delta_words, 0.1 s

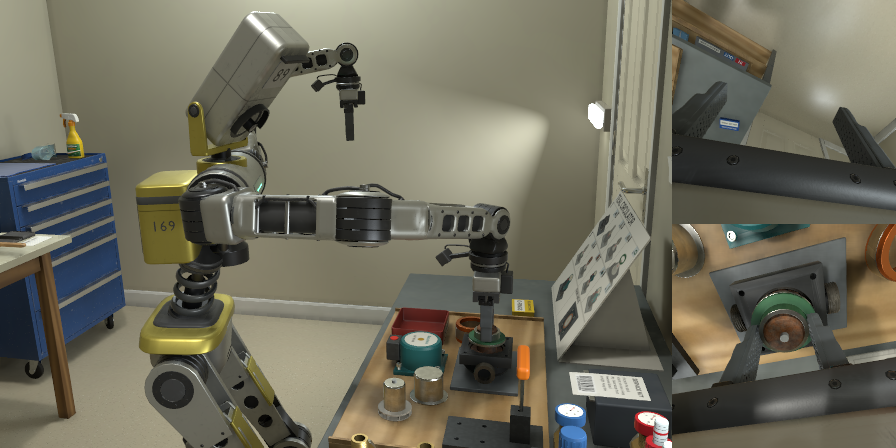R 263 513 1134, 0 100 0, 28 0 96, 47. L 28 211 1773, 0 100 0, 0 0 100, 110. Base. Camera 615, -1 25 97, 100 4 0

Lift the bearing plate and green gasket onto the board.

R left 1 up 35 near 2 close 10 L right 0 B500500500
